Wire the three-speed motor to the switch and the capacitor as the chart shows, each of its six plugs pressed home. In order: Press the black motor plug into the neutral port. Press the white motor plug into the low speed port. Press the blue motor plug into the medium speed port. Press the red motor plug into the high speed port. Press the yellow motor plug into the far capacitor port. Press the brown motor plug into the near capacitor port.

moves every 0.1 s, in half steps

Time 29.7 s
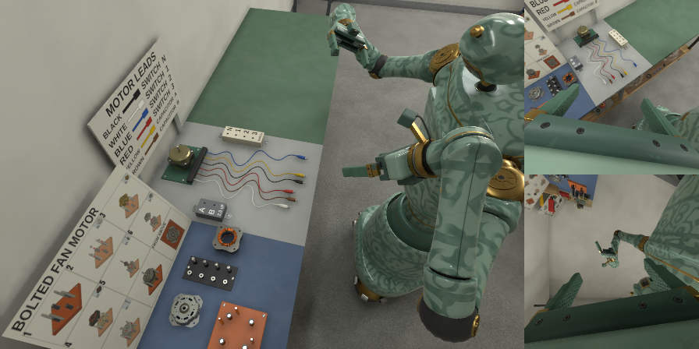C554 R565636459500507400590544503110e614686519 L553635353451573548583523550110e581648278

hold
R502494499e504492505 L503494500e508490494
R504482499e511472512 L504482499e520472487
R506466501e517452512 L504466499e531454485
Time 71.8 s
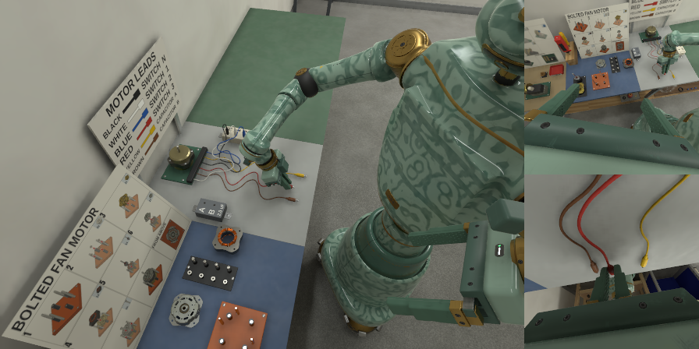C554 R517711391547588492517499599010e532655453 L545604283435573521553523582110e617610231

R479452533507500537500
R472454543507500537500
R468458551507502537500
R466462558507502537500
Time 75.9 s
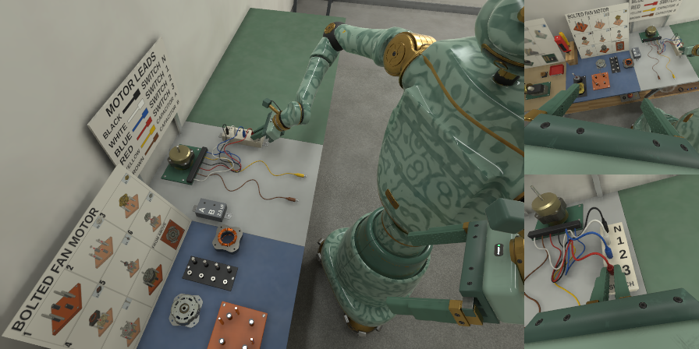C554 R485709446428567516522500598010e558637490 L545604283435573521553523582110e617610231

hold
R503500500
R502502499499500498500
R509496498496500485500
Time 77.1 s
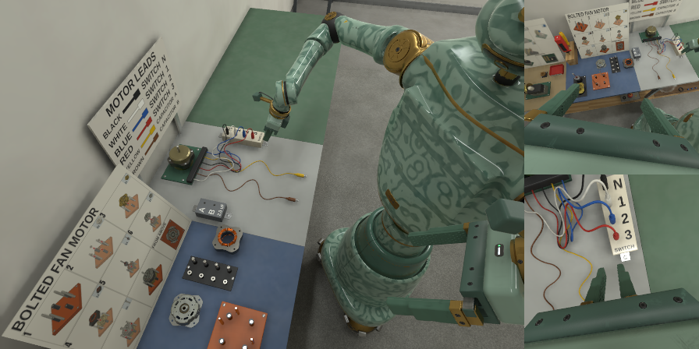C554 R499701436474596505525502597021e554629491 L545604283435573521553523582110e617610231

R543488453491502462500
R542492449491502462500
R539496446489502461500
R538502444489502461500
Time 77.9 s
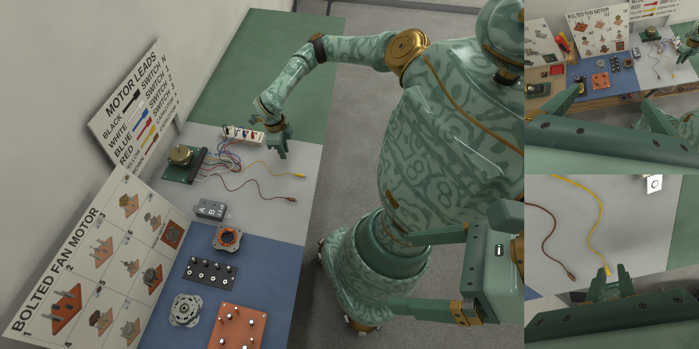C554 R515702414528595490528501596021e543640479 L545604283435573521553523582110e617610231

R529524461490502463500
R525524469490502463500
R522526476490502463500
R518526484490502463500
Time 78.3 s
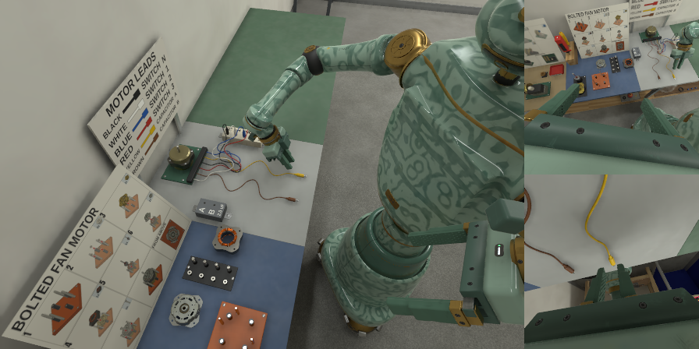C554 R520708408553583483529500596021e539646471 L545604283435573521553523582110e617610231

R514522492491502467500
R508512497495502479500
hold
hold
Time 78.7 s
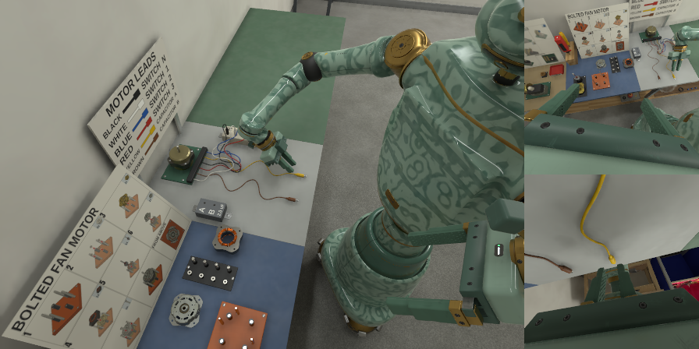C554 R521710407564575480530500595021e537649467 L545604283435573521553523582110e617610231

hold
R518520497500492500500
R534538495500486500500
R535538494500488500500
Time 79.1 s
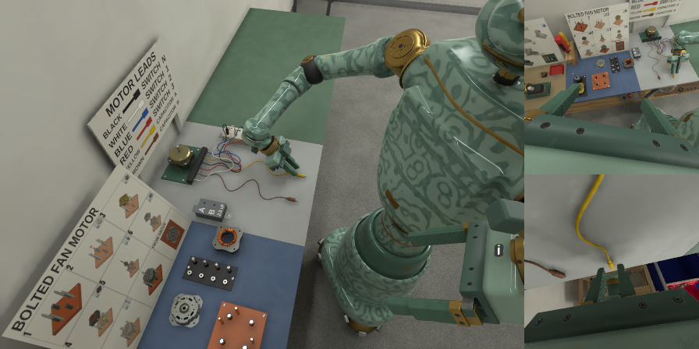C554 R525715407565575484524500597021e538652466 L545604283435573521553523582110e617610231

R525526494
R516518495
R510510497
hold
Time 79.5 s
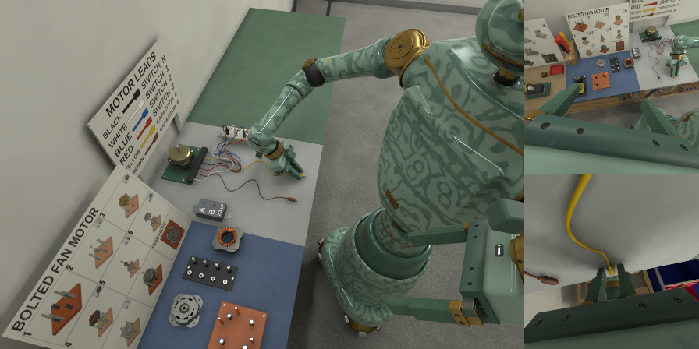C554 R529718406565575485523500597021e539654465 L545604283435573521553523582110e617610231

R503500500
hold
hold
R500500500500500500478
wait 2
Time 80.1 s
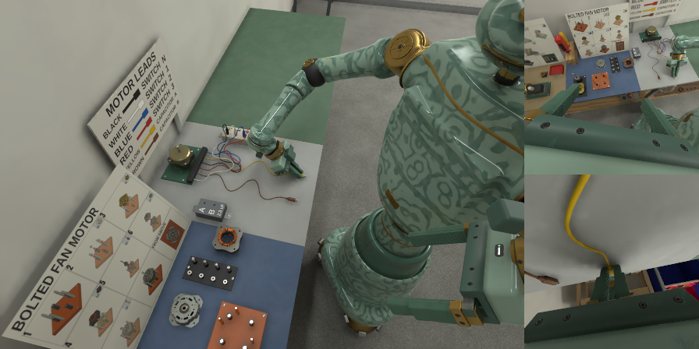C554 R529718406565575484523500597010e539654465 L545604283435573521553523582110e617610231

hold
R500492500500500507500
R496476498501498522500
R486462495502496533500
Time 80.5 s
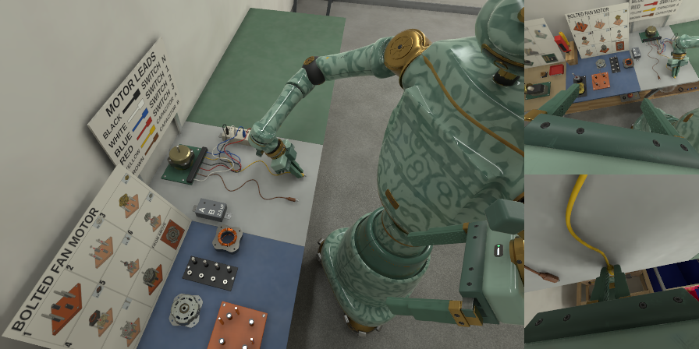C554 R528716406559579485523501597010e540652468 L545604283435573521553523582110e617610231

R476454491503494535500
R464454485503494535500
R453456480503494535500e489488498
R442460476502494536500
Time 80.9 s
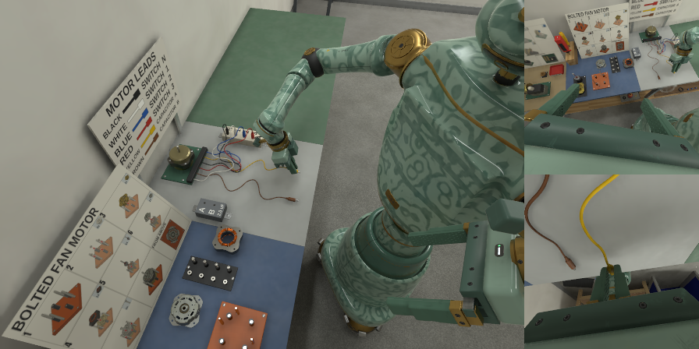C554 R521707403537592489518504598010e538648470 L545604283435573521553523582110e617610231

R433464473503494538500
R426468470503496538500
R422470468502496536500
R417474465502494536500
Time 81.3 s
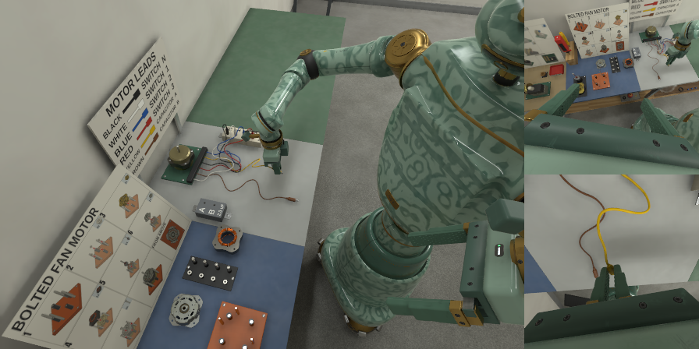C554 R506700397512599492513506599010e534646465 L545604283435573521553523582110e617610231

R412478466503494538500
R411482464503496538500
R411486464503496538500
R411488464503494538500e488518454
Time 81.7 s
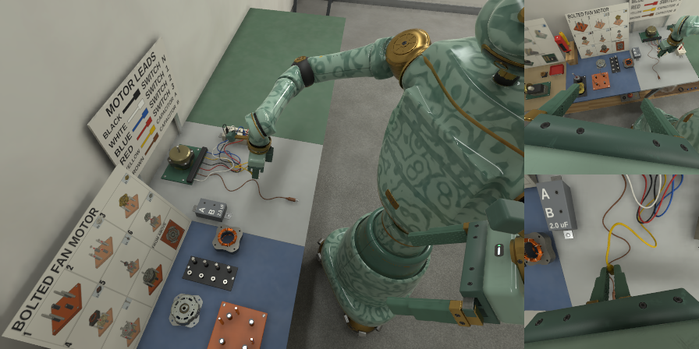C554 R487696389486599495508506599010e528647456 L545604283435573521553523582110e617610231

R414492464503494538500
R417496465503494538500
R418498466503494538500
R423502470503494538500
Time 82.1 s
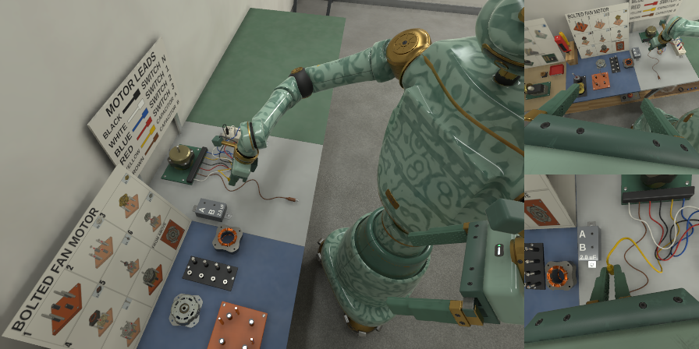C554 R469694382461592496502505600010e526651446 L545604283435573521553523582110e617610231

R429504471503494538500
R435508473501494539500
R442512476501494539500
R452514479503494538500
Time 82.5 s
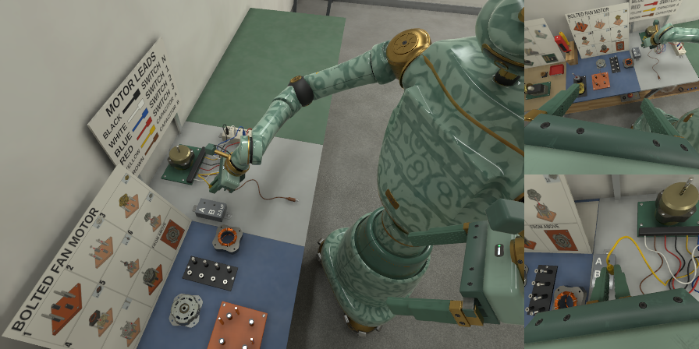C554 R454696376438579496498503600010e526654440 L545604283435573521553523582110e617610231

R460516483503494538500
R473514487503494530500
hold
R500504500
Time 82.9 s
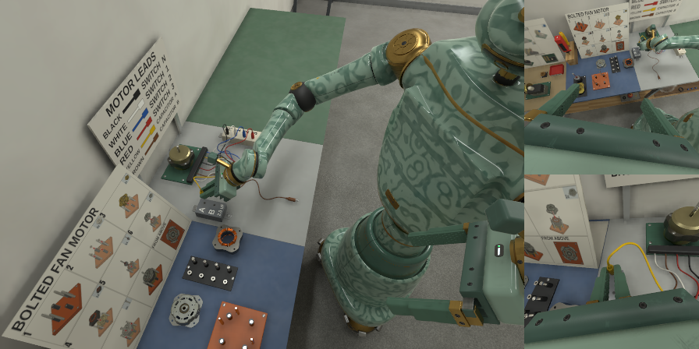C554 R448698373424565496494500600010e527656437 L545604283435573521553523582110e617610231

hold
hold
hold
R500516500501500502500
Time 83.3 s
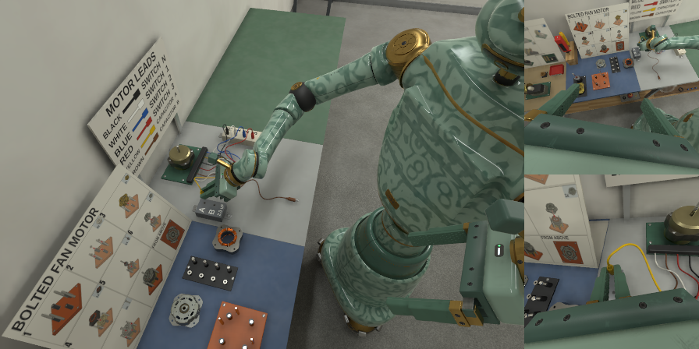C554 R448698373424565495494500600010e528656437 L545604283435573521553523582110e617610231

R498532501
R498536501e502506493
R498532501e501504494
R500528500
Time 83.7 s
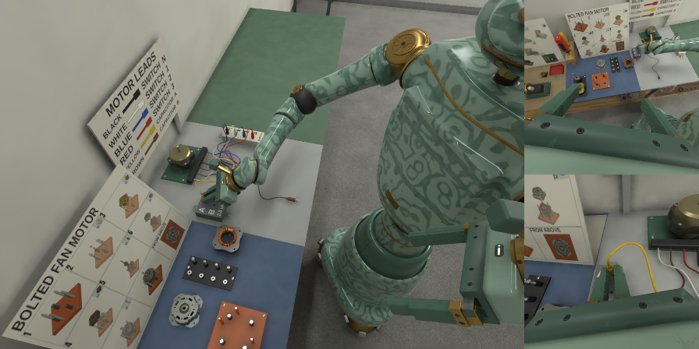C554 R447706373424564496494500600010e528658436 L545604283435573521553523582110e617610231

R503526500
R503526500
R502532499
R500530500
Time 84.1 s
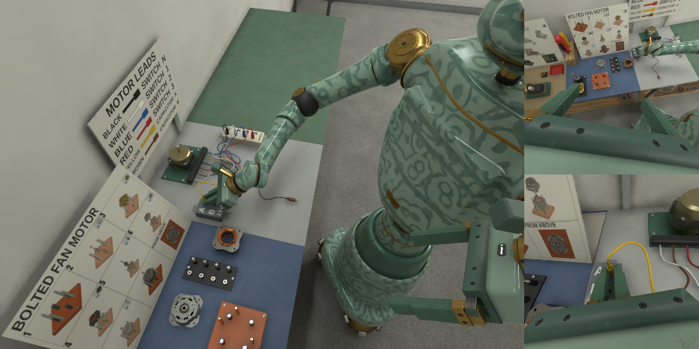C554 R447709373422563496494499600011e529659435 L545604283435573521553523582110e617610231

hold
R503520500
hold
R503518500
R503508500
R502498499
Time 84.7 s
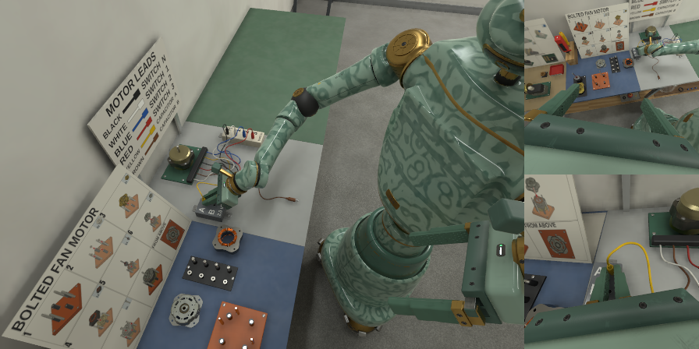C554 R447709373422563496494499600010e529660435 L545604283435573521553523582110e617610231

R502496499
hold
hold
hold
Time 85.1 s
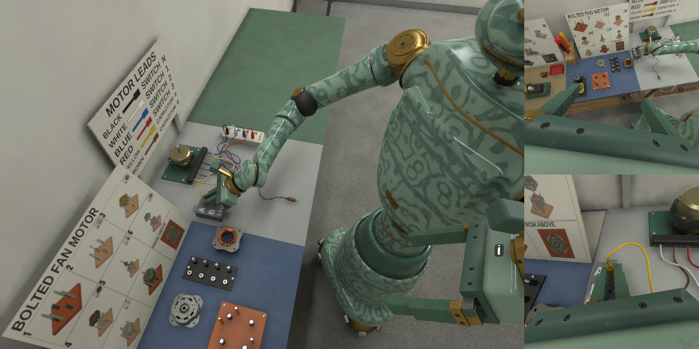C554 R447709373424564496494499600010e529659435 L545604283435573521553523582110e617610231

R503498500500500500511
hold
R503500500
R503502500499500498500
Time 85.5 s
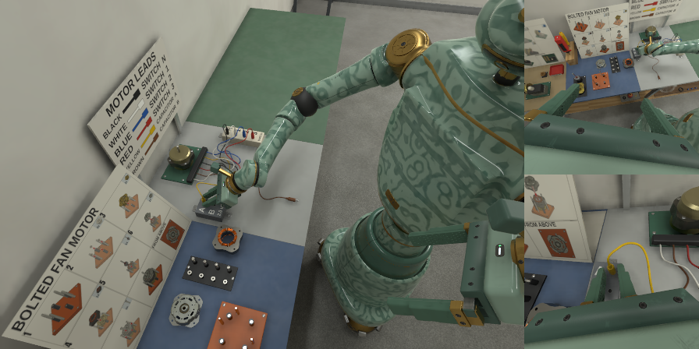C554 R447709373424564496494499600021e529659435 L545604283435573521553523582110e617610231

R508496501498502484500
R520486503497506472500
R530478503497506465500e485478504
R538476504497506462500e485476506
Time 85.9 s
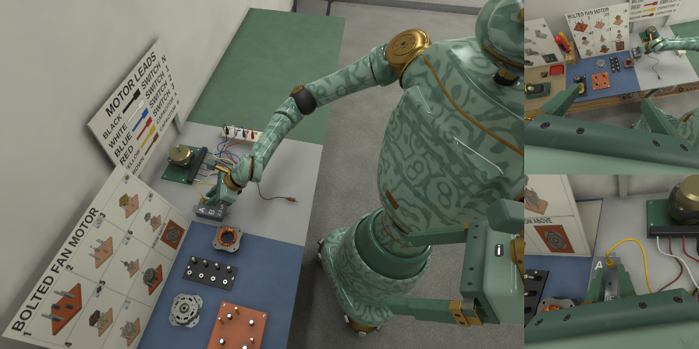C554 R451707374435576496497502600021e527657435 L545604283435573521553523582110e617610231

R544474505497506462500
R548476507497506462500
R554476509497504462500
R560478510497504462500
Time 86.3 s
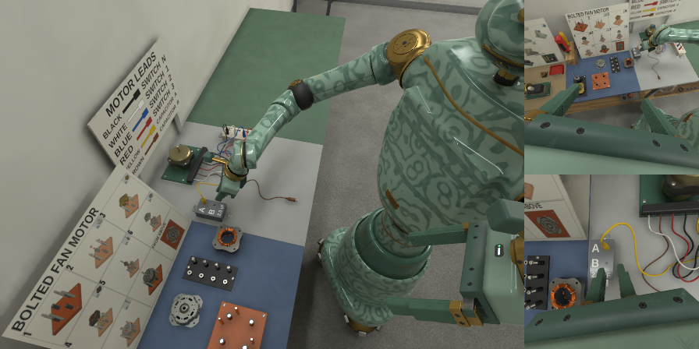C554 R461702375457590496502505600021e526654437 L545604283435573521553523582110e617610231

R566482511497506462500
R568484512499506461500
R570488513499506461500
R571492512497506462500
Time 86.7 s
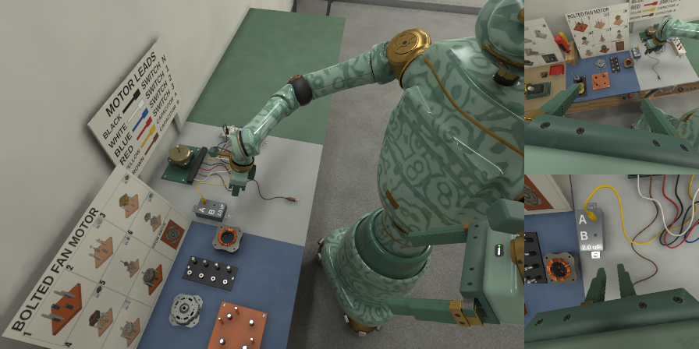C554 R475699377483598495507506600021e525652440 L545604283435573521553523582110e617610231

R572496514497506462500
R574500515499506461500
R572504514499506461500
R570510513499506461500
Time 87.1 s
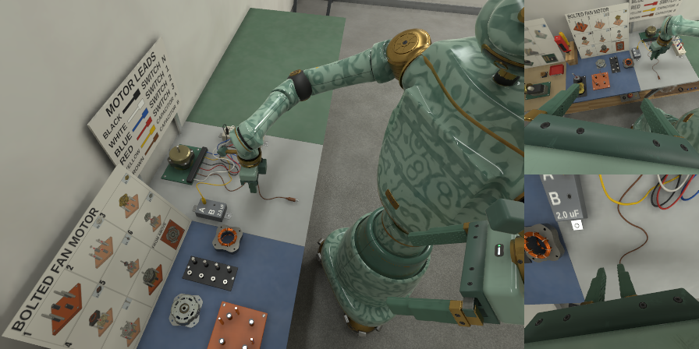C554 R490699380509599493512506599021e525650444 L545604283435573521553523582110e617610231

R567514513497506462500
R564518512497506462500
R560522510497506462500
R553524508497506462500
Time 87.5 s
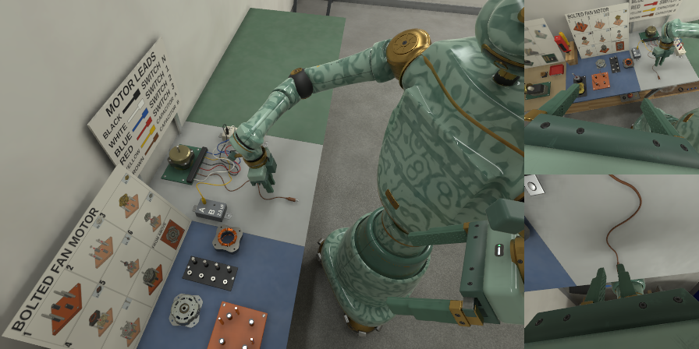C554 R504702382534593490517504598021e527651447 L545604283435573521553523582110e617610231

R544526505497506462500
R537528503497504462500
R527528500497504462500
R517524500497504465500
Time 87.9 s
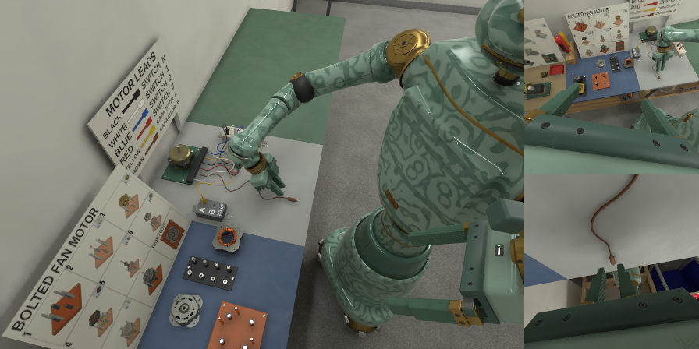C554 R511708382558580486521501598021e527654444 L545604283435573521553523582110e617610231

R510514500499504478500
hold
hold
hold
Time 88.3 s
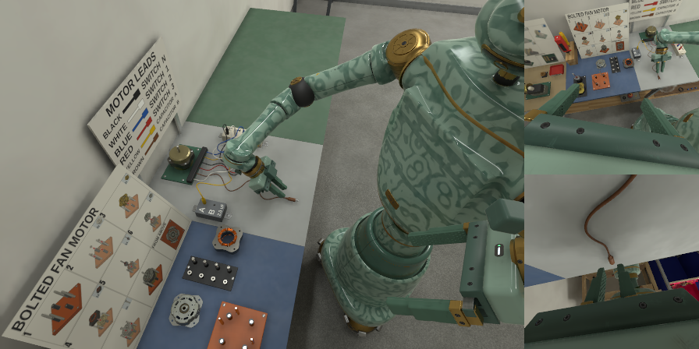C554 R513710382565574485523500597021e527654441 L545604283435573521553523582110e617610231

R518520497500504500500
R532538493500506500500
R535538494
R525526494
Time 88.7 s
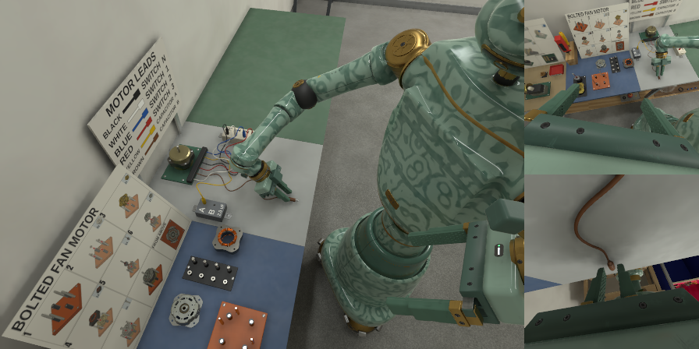C554 R517716381565574483526500597021e530658442 L545604283435573521553523582110e617610231

R516516495
R510510497
R504504499500502500500
R503502500e507508500
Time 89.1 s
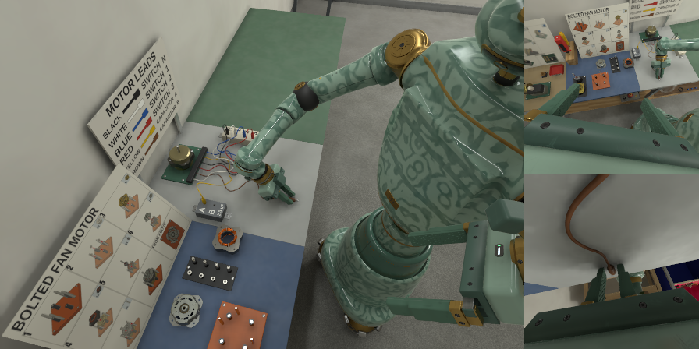C554 R520718380565574483526500596021e531660442 L545604283435573521553523582110e617610231

hold
hold
R503502500500500500479
hold
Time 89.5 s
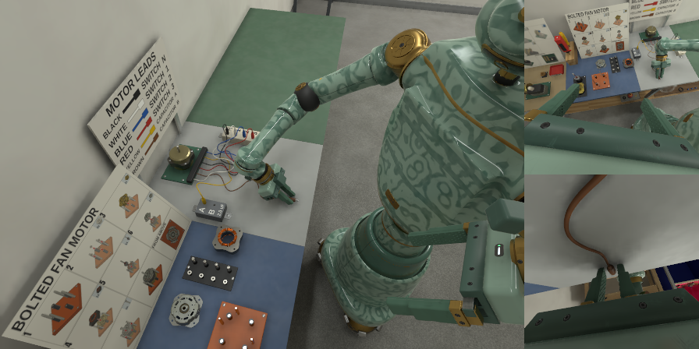C554 R520718380565574482527500596013e532661442 L545604283435573521553523582110e617610231

hold
hold
R501500502501498502500
R500490500501496514500
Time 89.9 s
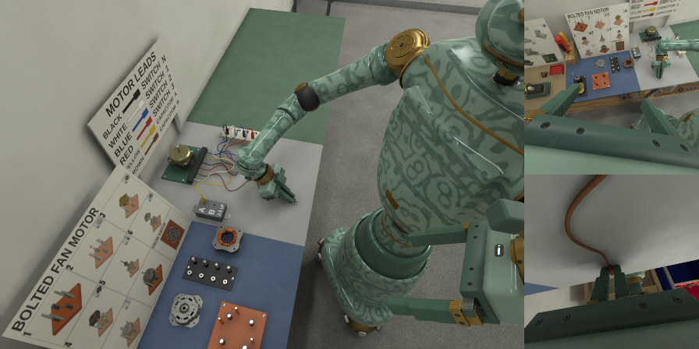C554 R520718380564575483526500597010e532661442 L545604283435573521553523582110e617610231

R497476500503496528500
R492462499503496535500
R484458499503494535500
R473456497503494535500
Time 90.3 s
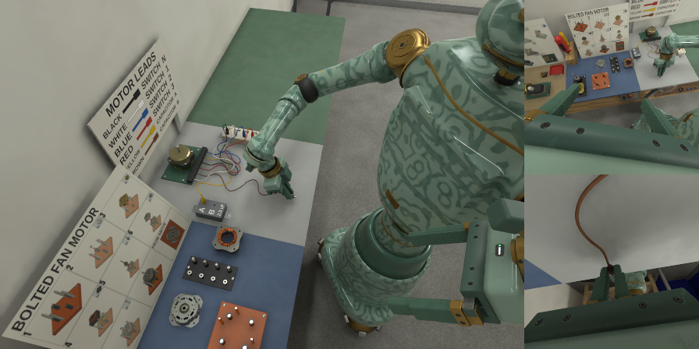C554 R517711380543589487522504598010e532657449 L545604283435573521553523582110e617610231

R464456495503494535500
R454458492505494536500
R447462492505494536500
R441464491502494536500
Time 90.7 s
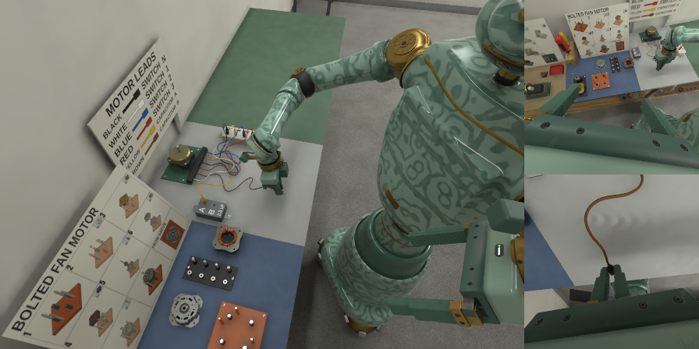C554 R507702379519598491516506599010e528652449 L545604283435573521553523582110e617610231

R436468490502494536500e490492487
R433472490505494536500e492496483
R428476491505494536500e491498482
R426480490503494538500
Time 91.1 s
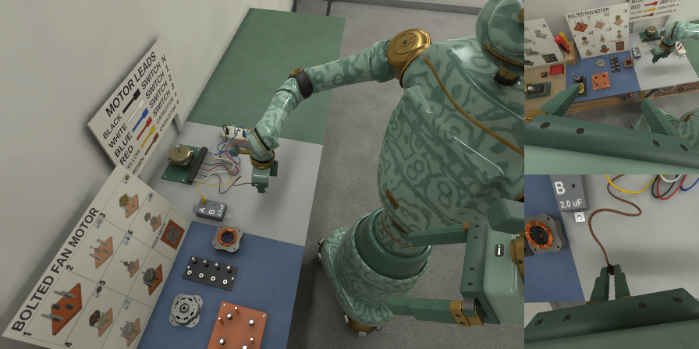C554 R492696377493600494510507599010e526650446 L545604283435573521553523582110e617610231

R426484490503494538500
R427488489503494538500
R427492489503494538500
R430496490503494538500
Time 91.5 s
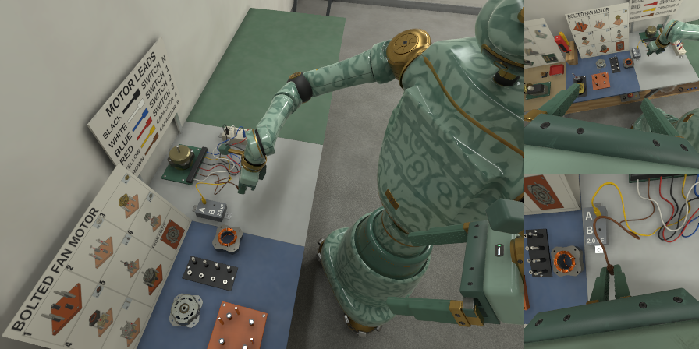C554 R477694374467594496504506600010e525651442 L545604283435573521553523582110e617610231

R433500490503494538500
R438504491503494538500
R441506491503494538500
R447510492503494538500
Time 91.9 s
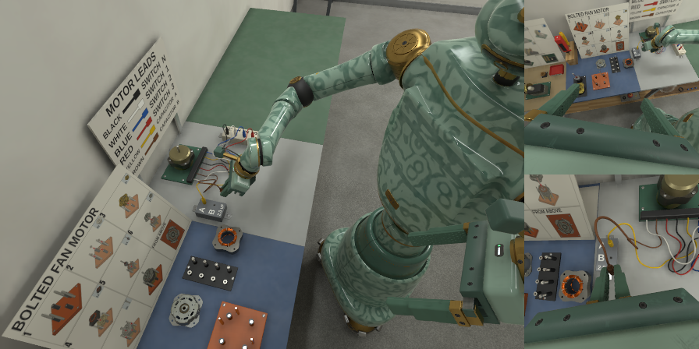C554 R463695372444583496499504600010e526653440 L545604283435573521553523582110e617610231

R455512493505494536500
R464514495505494536500
R472514496503494535500
R486510498502494523500
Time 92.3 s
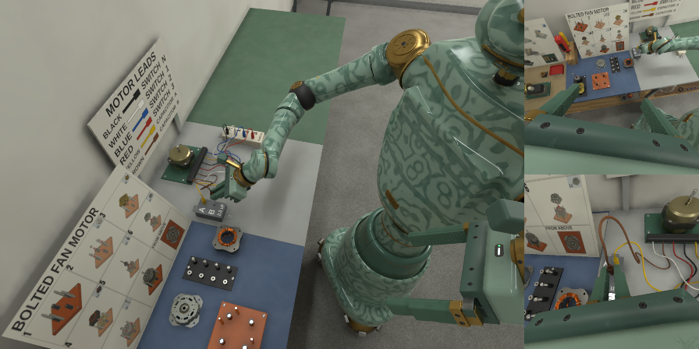C554 R456697371425566496495500600010e528656439 L545604283435573521553523582110e617610231

hold
hold
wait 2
R500500500
R500510500
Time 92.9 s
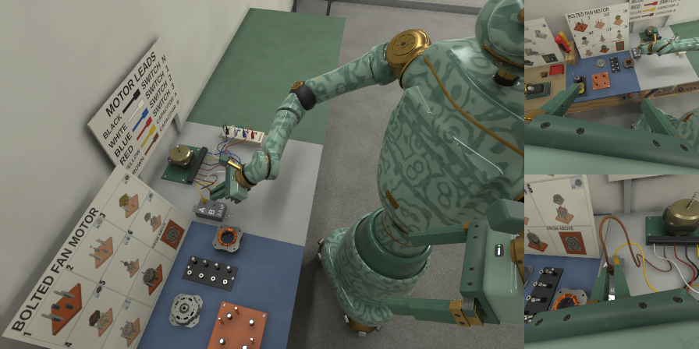C554 R456698371424565496494500600010e528657439 L545604283435573521553523582110e617610231

R500526500
R501538502498500501500
R501536502
R503530500
